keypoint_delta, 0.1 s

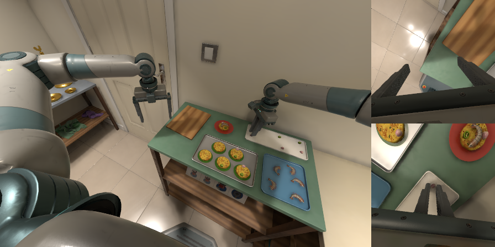R 362 543 468, 0 100 0, -7 0 100, 16. L -147 456 489, 0 100 0, 98 0 19, 128. Base. Camera 578, 0 71 70, 100 0 0

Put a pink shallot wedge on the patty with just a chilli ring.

R501519499 L500500500 B500500500
